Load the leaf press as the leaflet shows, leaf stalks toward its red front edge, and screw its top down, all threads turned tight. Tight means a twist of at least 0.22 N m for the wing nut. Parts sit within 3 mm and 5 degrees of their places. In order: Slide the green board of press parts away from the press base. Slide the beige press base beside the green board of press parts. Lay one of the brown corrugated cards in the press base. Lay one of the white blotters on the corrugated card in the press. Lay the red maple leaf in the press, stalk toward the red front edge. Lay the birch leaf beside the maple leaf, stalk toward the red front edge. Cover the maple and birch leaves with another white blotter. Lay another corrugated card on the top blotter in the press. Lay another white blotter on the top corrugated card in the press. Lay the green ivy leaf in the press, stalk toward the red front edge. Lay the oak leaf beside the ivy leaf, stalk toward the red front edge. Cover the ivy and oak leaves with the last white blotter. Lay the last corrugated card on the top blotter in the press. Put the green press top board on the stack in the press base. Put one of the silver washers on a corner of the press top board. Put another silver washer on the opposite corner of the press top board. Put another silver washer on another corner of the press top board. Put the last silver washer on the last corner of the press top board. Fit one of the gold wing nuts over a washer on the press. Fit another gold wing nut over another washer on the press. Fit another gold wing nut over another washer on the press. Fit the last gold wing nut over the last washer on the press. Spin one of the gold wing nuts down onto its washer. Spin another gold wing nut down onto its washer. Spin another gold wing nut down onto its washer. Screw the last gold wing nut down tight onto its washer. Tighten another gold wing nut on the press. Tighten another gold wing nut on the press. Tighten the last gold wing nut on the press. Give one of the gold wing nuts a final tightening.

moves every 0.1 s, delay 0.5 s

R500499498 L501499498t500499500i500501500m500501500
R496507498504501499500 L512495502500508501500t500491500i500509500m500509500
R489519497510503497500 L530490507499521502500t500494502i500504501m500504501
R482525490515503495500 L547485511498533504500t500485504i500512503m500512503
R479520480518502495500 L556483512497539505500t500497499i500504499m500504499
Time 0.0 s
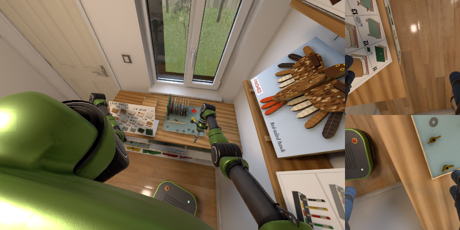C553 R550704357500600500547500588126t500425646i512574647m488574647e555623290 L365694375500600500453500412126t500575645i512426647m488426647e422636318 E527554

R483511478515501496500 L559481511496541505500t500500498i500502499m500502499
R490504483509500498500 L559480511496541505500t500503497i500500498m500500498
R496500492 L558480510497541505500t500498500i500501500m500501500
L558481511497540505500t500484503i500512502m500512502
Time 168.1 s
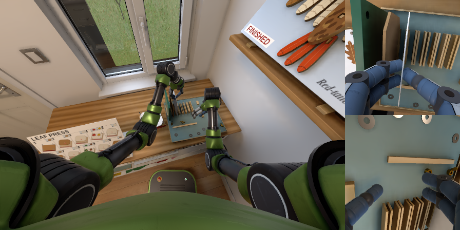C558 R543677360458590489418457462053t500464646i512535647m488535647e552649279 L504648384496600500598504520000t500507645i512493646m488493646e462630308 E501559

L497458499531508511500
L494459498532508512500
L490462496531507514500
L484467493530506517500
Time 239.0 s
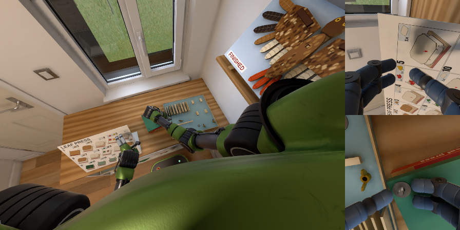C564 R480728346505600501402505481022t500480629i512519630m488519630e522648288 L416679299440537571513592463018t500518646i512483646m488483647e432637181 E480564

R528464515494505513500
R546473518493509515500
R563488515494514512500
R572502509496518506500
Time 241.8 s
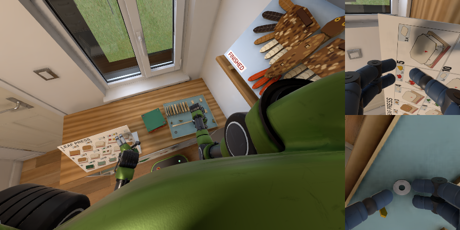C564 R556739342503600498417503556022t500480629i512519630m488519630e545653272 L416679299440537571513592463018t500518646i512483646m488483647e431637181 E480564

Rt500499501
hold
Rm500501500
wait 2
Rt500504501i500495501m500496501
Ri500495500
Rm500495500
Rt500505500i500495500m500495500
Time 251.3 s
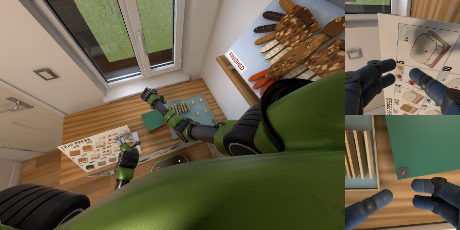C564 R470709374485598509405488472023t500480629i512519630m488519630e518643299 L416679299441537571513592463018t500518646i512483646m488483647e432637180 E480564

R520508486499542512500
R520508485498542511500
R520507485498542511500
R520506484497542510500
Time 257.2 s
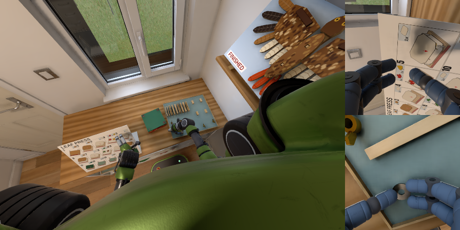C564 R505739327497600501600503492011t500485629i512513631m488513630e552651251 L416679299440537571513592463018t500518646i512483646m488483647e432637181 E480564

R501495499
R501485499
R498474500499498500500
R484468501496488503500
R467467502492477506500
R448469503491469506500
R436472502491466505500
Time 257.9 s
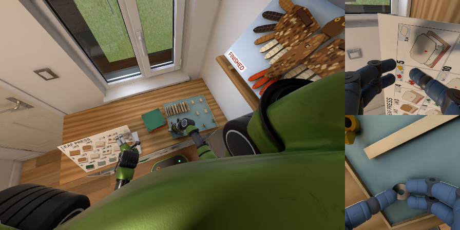C564 R505738327497600501600503492011t500485629i512512631m488512631e552651250 L416679299440537571513592463018t500518646i512483646m488483647e431637181 E480564

R429474499494465503500
R426475497497465502500
R426481497502465502500
R427489500506466502500
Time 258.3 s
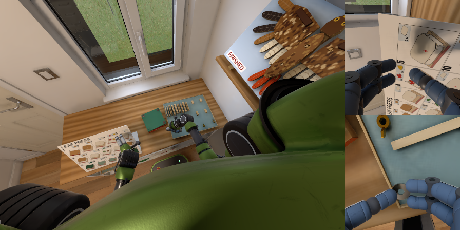C564 R497727327493600494599507512010t500485629i512512631m488512631e550652256 L416678299440537571513592463018t500518646i512483646m488483647e431637181 E480564

R428503506509467502500
R433513511509470502500
R452513510506479501500
hold
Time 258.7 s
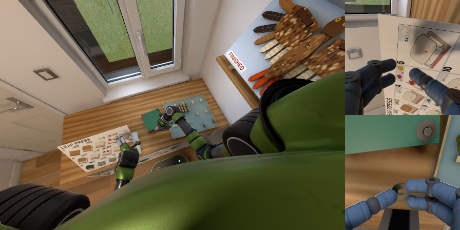C564 R473719327495599487587510549010t500485629i512512631m488512631e541653273 L416679299440537571513592463018t500518646i512483646m488483647e432637181 E480564

hold
hold
R502499499500500501500
hold
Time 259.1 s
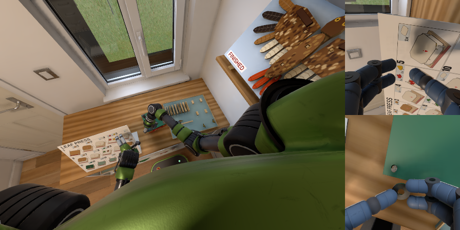C564 R451722330497600496564505576010t500485629i512512631m488512631e525649288 L416679299440537571513592463018t500518646i512483646m488483647e432637181 E480564

hold
R501502501
R502504501
R502506501
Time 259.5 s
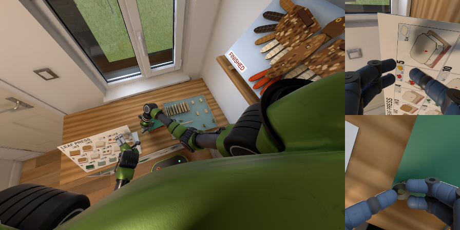C564 R449722330497600496562505578010t500485629i512512631m488512631e523648289 L416679299440537571513592463018t500518646i512483646m488483647e432637181 E480564

R502507500
R501507499
R501508499
R501508499
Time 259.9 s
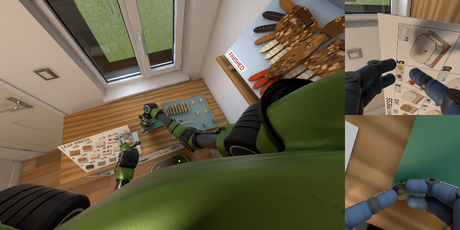C564 R450723331497600496562505578010t500485629i512512631m488512631e523648289 L416679299441537571513592463018t500518646i512483646m488483647e432637181 E480564

R501508499
R501506499t500503499
hold
hold
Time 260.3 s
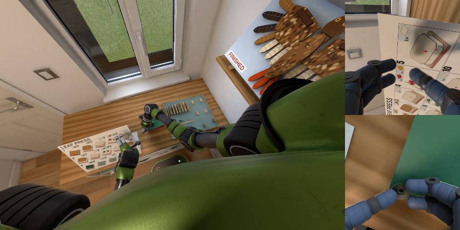C564 R450726331497600496562505578010t500485629i512512631m488512631e523648290 L416679299440537571513592463018t500518646i512483646m488483647e432637181 E480564

hold
hold
hold
hold
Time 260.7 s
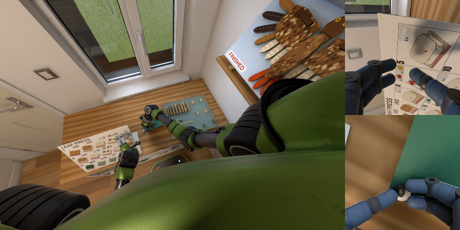C564 R450728331497600496562505578009t500486629i512512630m488512630e522647290 L416679299441537571513592463018t500518646i512483646m488483647e432637181 E480564

hold
Rt500502499i500499499m500499499
Rt500501500i500499500m500499500
Rt500499500i500501500m500501500
Rt500497500i500503500m500503500
Rt500495500i500505500m500505500
R501499499t500495500i500507500m500507500
hold
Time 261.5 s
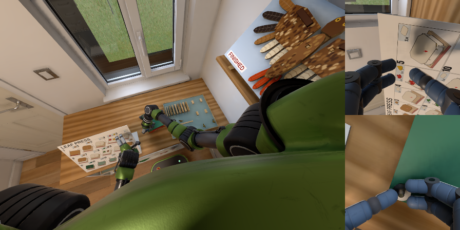C564 R450728331497600496562505578009t500486629i512512630m488512630e522647290 L416679299440537571513592463018t500518646i512483646m488483647e432637181 E480564

hold
hold
hold
R501498499
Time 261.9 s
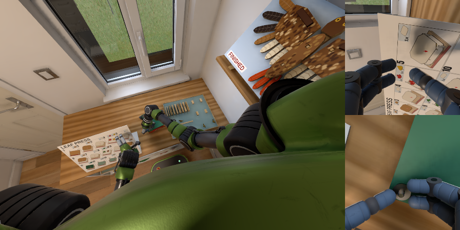C564 R450728331497600496562505578018t500481629i512516630m488516631e522647290 L416679299440537571513592463018t500518646i512483646m488483647e432637181 E480564

R501494499
R501487499
R501476500
R501472500
R501478500
hold
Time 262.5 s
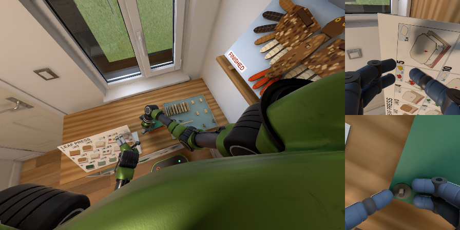C564 R450728331497600496562505578023t500480629i512519631m488519631e523648290 L416679299441537571513592463018t500518646i512483646m488483647e432637181 E480564

hold
hold
hold
Rt500495505i500504504m500504504
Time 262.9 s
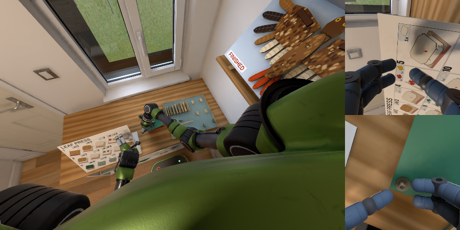C564 R450721331497600496562505578023t500480629i512519631m488519631e524648289 L416679299441537571513592463018t500518646i512483646m488483647e432637181 E480564

Rt500480515i500519514m500519514
Rt500460518i500539517m500539517
Rt500454512i500544512m500544512
Ri500537503m500537503
hold
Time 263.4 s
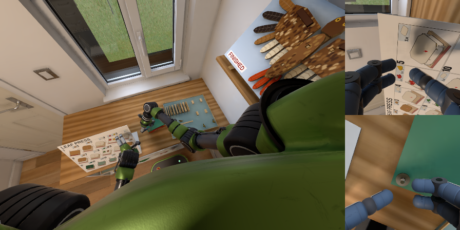C564 R450719331497600496562505578023t500480629i512519631m488520631e524648288 L416679299441537571513592463018t500518646i512483646m488483647e432637181 E480564

Rt500491498i500510498m500510498
hold
R502499500t500500499i500498500m500498500
R513488509499507499500t500511500i500488500m500489500
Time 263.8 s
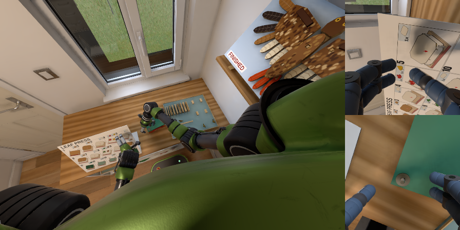C564 R450719331497600496562505578114t500433647i512564648m488564648e524648289 L416679299440537571513592463018t500518646i512483646m488483647e432637181 E480564

R528476520497515497500t500512500i500488500m500488500
R545472529496525497500t500511500i500489500m500489500
R557479531496532499500t500510500i500489500m500489500
R565491528496536500500t500511500i500488500m500489500
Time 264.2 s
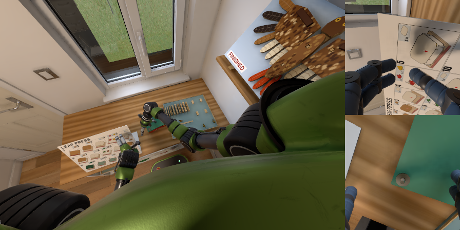C564 R450719331497600496562505578126t500425646i512573646m488573646e524648289 L416679299440537571513592463018t500518646i512483646m488483647e432637181 E480564

R567500525498538501500t500511500i500489500m500489500
R565511521500537500500t500510500i500489500m500489500
R561522517502536498500t500510500i500488500m500489500
R555535511505533495500t500511500i500488500m500488500
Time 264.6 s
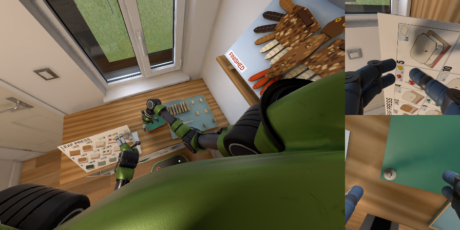C564 R459713337498600493575506566105t500438646i512560647m488560647e531650287 L416679299441537571513592463018t500518646i512483646m488483647e432637181 E480564

R549544506507529493500t500511500i500488500m500488500
R535538501506520493500t500511500i500488500m500488500
R520523500504511495500t500512500i500488500m500488500
R508509500t500512500i500488500m500488500
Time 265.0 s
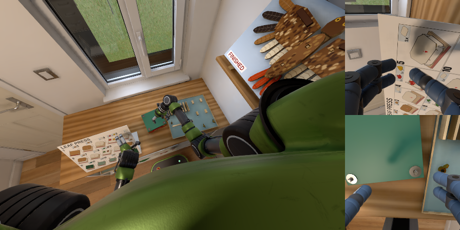C564 R483714346494600493597508523076t500452646i512545647m488546647e541652277 L416679299441537571513592463018t500518646i512483646m488483647e431637181 E480564

Rt500513500i500494500m500489500
R500501499501500500500t500506500i500494500m500494500
R500500499i500499500m500499500
Rt500504498i500495499m500496499
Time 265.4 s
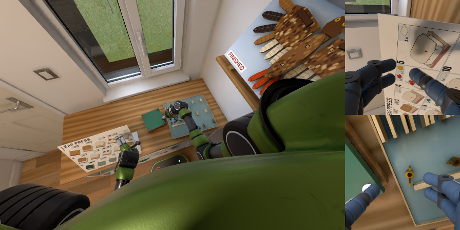C564 R496726348499600499600501497053t500463646i512533647m488534647e545653269 L416679299441537571513592463018t500518646i512483646m488483647e431637181 E480564

R500502499t500503499i500499499m500498499
R499510499t500506498i500496499m500496499
R498517498t500505499i500497499m500496499
R499518498
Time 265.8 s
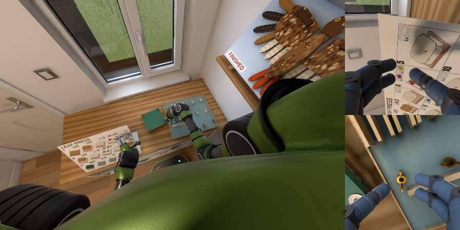C564 R497727348500600500600500495031t500475646i512523647m488523647e545653269 L416679299440537571513592463018t500518646i512483646m488483647e432637181 E480564

R499514499t500498501i500501501m500501501
R500508500
Rt500496501
hold
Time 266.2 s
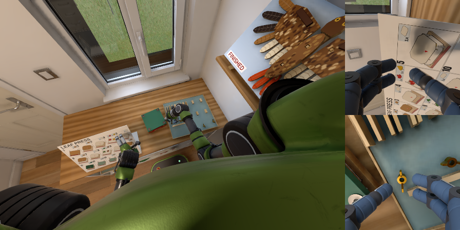C564 R496729348500600500600500495024t500479645i512521646m488520646e545653269 L416679299440537571513592463018t500518646i512483646m488483647e431637181 E480564

Rm500501500
hold
Rt500502500i500497500m500497500
Rt500504500i500495500m500495500
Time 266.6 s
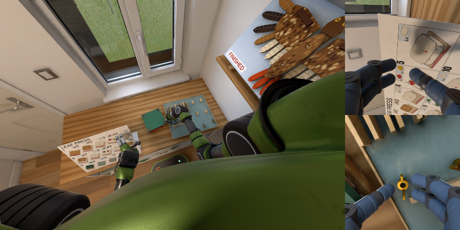C564 R496734348500600500600500496025t500479645i512521647m488520647e544653270 L416679299440537571513592463018t500518646i512483646m488483647e432637181 E480564

Rt500504500i500495500m500495500
Rt500504500i500494500m500494500
Rt500504500i500494500m500494500
Rt500504500i500494500m500494500
Rt500504501i500494500m500494500
Rt500504501i500494500m500494500
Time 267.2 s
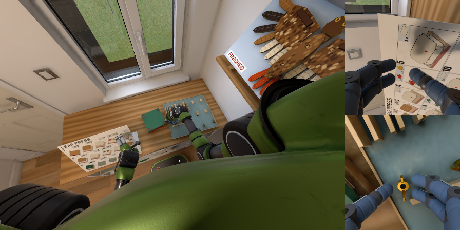C564 R496734348500600500600500495020t500481645i512518647m488517647e544653270 L416679299440537571513592463018t500518646i512483646m488483647e432637181 E480564

Rt500505500i500494500m500494500
Rt500502499i500497499m500497499
Rt500503499
hold
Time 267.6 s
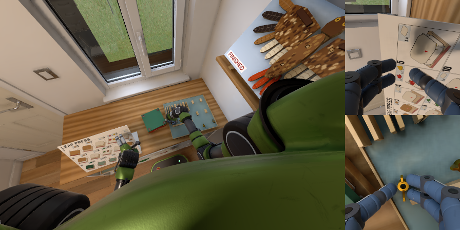C564 R496734348500600500600500495010t500485645i512512647m488512647e544653270 L416679299440537571513592463018t500518646i512483646m488483647e432637181 E480564

Rt500503499i500498499m500498499
hold
hold
R503500501
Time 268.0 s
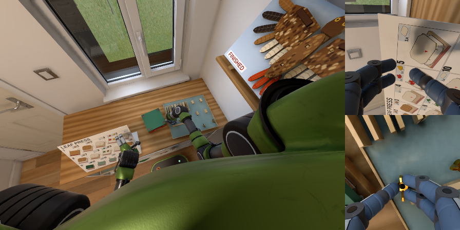C564 R496733348500600500600500496003t500487646i512508647m488508647e544653270 L416679299440537571513592463018t500518646i512483646m488483647e431637181 E480564

R504501503
R504501503
hold
hold
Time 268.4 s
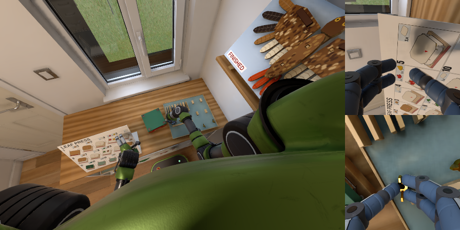C564 R496733348500600500600500495002t500488645i512507646m488508647e544653270 L416679299440537571513592463018t500518646i512483646m488483647e432637181 E480564

hold
R500500500
hold
hold
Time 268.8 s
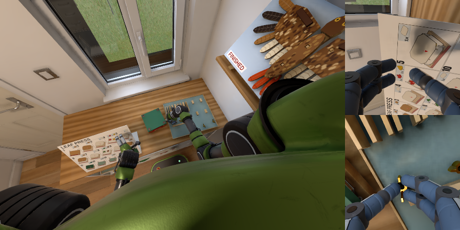C564 R497733349500600500600500495001t500489645i512506646m488507647e544653271 L416679299440537571513592463018t500518646i512483646m488483647e432637181 E480564

hold
hold
hold
hold
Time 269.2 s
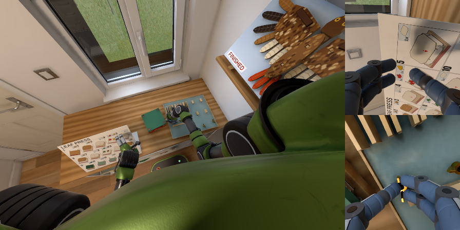C564 R497733349500600500600500495001t500489645i512506646m488507647e544653271 L416679299440537571513592463018t500518646i512483646m488483647e432637181 E480564

hold
hold
Rt500499500i500502500m500500499
Rt500496500i500507500m500505500
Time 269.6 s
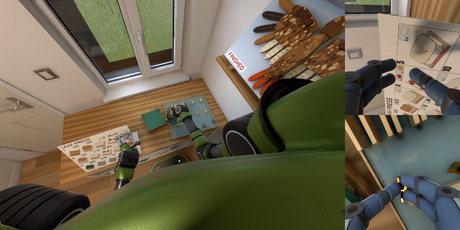C564 R497733349500600500600500496000t500490645i512506646m488507647e544653271 L416679299440537571513592463018t500518646i512483646m488483647e432637181 E480564

Rt500492501i500512501m500510501
Rt500491501i500512501m500511501
Rt500492501
R500499499t500494500i500504500
Rt500498500
